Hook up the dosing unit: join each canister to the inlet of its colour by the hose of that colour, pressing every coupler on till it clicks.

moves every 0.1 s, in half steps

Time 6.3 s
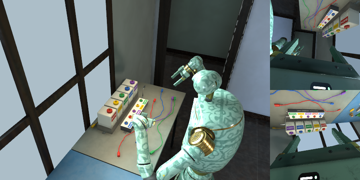C536 R577743610432573493500491400110e657761622 L520743510515555582404487526110e526764416

hold
hold
Re513490500
Re521482498
R502494504498496501460 L499502494503500496460
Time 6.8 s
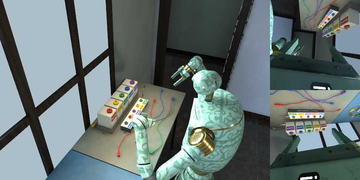C536 R577743610432573493500491400110e659759622 L520743510515555582404487526110e526764416

R502486512494490501460 L492512484509502491460
R502474526486480503460 L481528469516504483460
R505458543480468504468 L470542452524508472468
R507448555473460505500 L461554439530510462500
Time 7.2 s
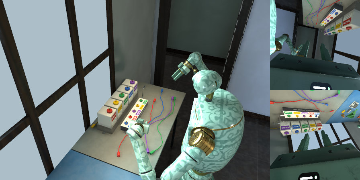C536 R578737616433570476515481403038e659755624 L516749504524543587404497528038e535771410

R506444562470456507500 L455560431534510457500e564550480
R499446566467464511500 L454556429536508456500e551542493
R490452566463478515500 L457548437535506454500
R480460565460494519500 L464536449534504453500
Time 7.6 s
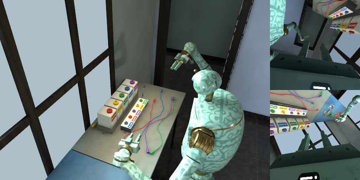C536 R578726630439554443542461418038e655744630 L506761489538509592409520536038e546780407

R468470564456510523500 L471522461531500452500
R462476565454520524500 L473512471528498451500
R461476568451524523500 L474506473529496448500
R460476571450524524500 L474504473529496448500
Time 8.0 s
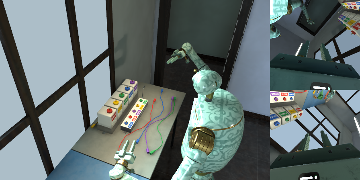C536 R570720645425522437542442430038e651744631 L500764481533474591420543541038e551786412

R460476571450524524500 L474506473527496449500
R463476571451524523500 L473508474528494451500
R463476571451524523500 L472508472528494451500
R464478573450524524500 L472508472527494449500
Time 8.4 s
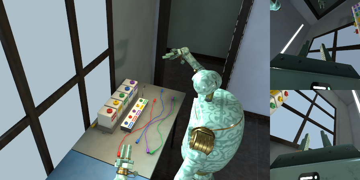C536 R562715660415486449543427447038e645748632 L494766475514446583438561550038e557792417

R464480573450524526500 L472508472527494449500
R467490570453526523500e469544489 L475508475525490448500e553530531
R470510559457530518500e483556480 L477506478519486447500e565530529
R475536543464538510500e499574464 L478504480516484449500
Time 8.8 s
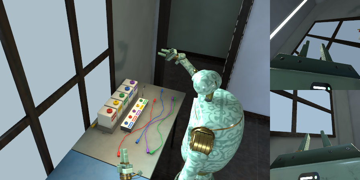C536 R555714675412459475548419464038e639757630 L488768470484433572460571558038e569798423

R480564526469546501500 L479504482515482447500
R486584516474552493500 L481506481515482447500
R490592512477554492500 L481508481515482447500
R494592510477554492500 L481508481514482445500
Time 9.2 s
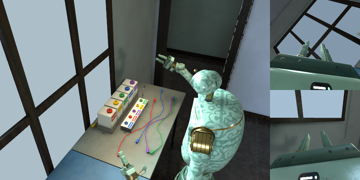C536 R551730680410461517532411466038e644774617 L484769466449439560481577562038e583801427

R497594506476554492500 L482510483514482445500
R502592499475554495500 L483512482512482446500
R504588495475552500500 L484512483515482447500
R509584495474550498500 L484512483515480447500
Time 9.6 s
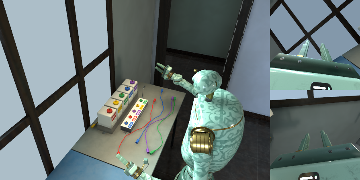C536 R551750680423471557517405474038e651781608 L480772462421460546504573569038e594800423

R511582494473548492500 L485514485514480445500
R516574492471542484500 L487514484515482447500
R519558490466530475500 L489516483515482447500
R519546490462520466500 L491516482514484445500
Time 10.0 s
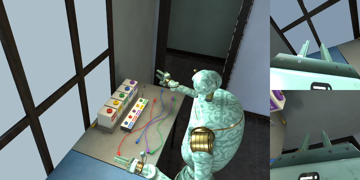C536 R555766677442494581501400493038e654779609 L477774459405491531520559578038e590793405

R522538486459514461500 L495514482511488444500
R523534483458510459500 L498512483511496444500
R525532482458508459500 L501508481510502443500
R526530482458510459500 L503506480510508443500
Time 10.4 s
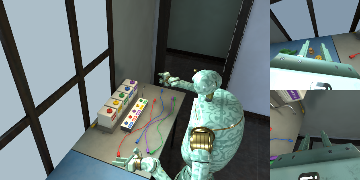C536 R560774674453535581472407524038e655770617 L477777455408527528537540584038e577781391

R528528481458510459500 L506506481511510444500
R528526481458510459500 L506502481513510443500
R529526482460510462500 L507500483512510446500
R526520484465508469500 L509498486511510453500
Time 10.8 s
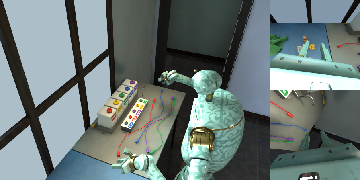C536 R565780669474568568449430551038e648764624 L478778451428558538554514583038e565758378

R519512490474506477500 L508496489509506466500
R512506493485504485500 L505498493505504479500
hold
R502500499497502499500 L500500500
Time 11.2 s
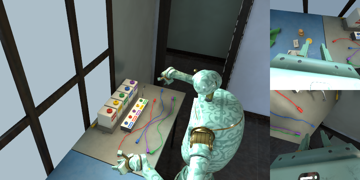C536 R568782668485579560443444560038e646759627 L479777449440568543558500581038e562748374

hold
R501498502
B501498501
B502493503
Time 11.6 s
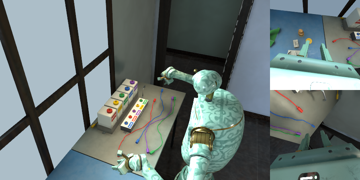C536 R568782668485579559443444561038e645759628 L479777449440568543558500581038e562748375

B505484506
B508475509
B511466512
B514459516
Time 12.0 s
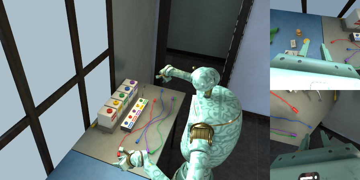C536 R564782677483579559442444559038e642759639 L480777456439568541556500583038e565748384

B517452519
B518446520
B520441522
B521438523
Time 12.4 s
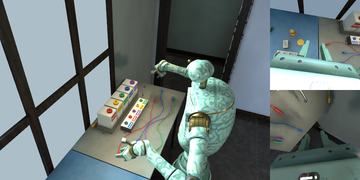C536 R553782697480579558439444555038e633759664 L482777472437568537551500586038e572748405

B522436524
B522435525
B522435525
B522437524
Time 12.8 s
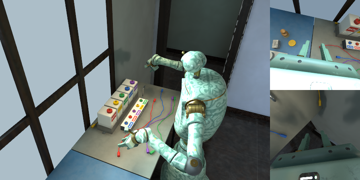C536 R537782722475579556434444551038e620759694 L484777492434568532545500590038e578748431

B521440523
B519443522
B517448519
B515455517
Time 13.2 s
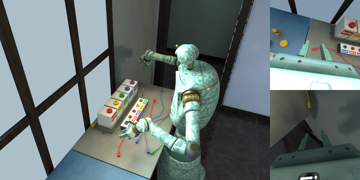C536 R522782742472579554431444546038e607759720 L484777509432568528539500592038e582748455

B513462514
B510469512
B507478508
B504487505
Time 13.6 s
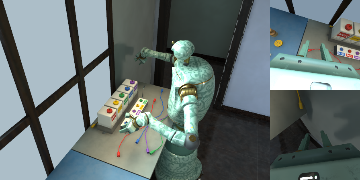C536 R513782753470579553430444544038e598759734 L484777519431568525535501594038e584748468

hold
hold
hold
hold
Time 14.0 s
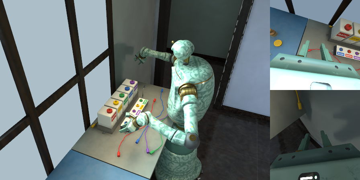C536 R513782754470579553430444543038e598759735 L484777519431568525535500594038e584748469

hold
R491516500499500494500
R478536498498500488500
R462564500493502479500e439518487
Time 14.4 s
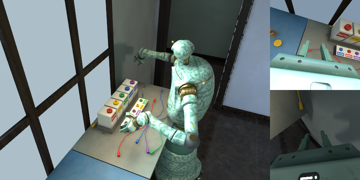C536 R510786754473581552427448544038e594758735 L484777519431568525535500594038e584748469

R449590502491504471500e410542466
R444608498491502466500e397550450
R448616496490500464500
R459616495490500464500
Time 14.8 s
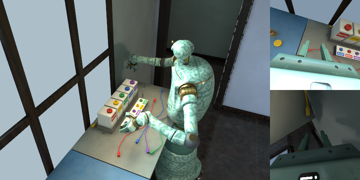C536 R499808754496588547417470548038e574767726 L484777519431568525535500594038e584748469

R469608494491502466500
R479586495494502476500
R486556496497500486500
R496528497498498492500
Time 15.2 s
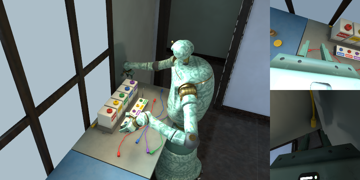C536 R494826753514589543414489550038e557769715 L484777519431568525535500594038e584748469

hold
hold
R500500500
R500502500501500502503
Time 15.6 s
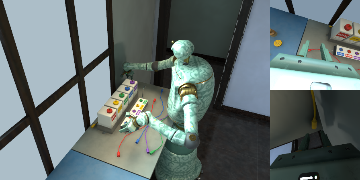C536 R493827752514589543413491549038e556769714 L484777519431568525535500594038e584748469

R496512500503498505500
R492524502506496511500
R493532504507496512500
R493536504507496512500
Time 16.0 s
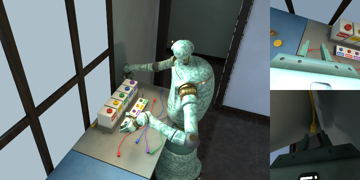C536 R492832753508589546413483547041e558770714 L484777519431568525535500594038e584748469

R496536502
R498528501
R500520500
R499514498
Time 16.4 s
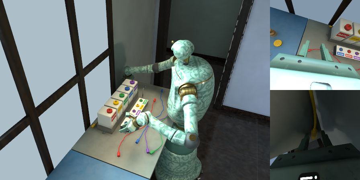C536 R491838753505588547413480546041e558772713 L484777519431568525535500594038e584748469

R502510499
hold
hold
R500506500498500501460
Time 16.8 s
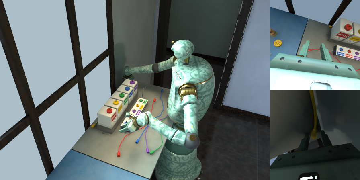C536 R491838753505588548413480546040e557772713 L484777519431568525535500594038e584748469

R500504500
hold
hold
hold
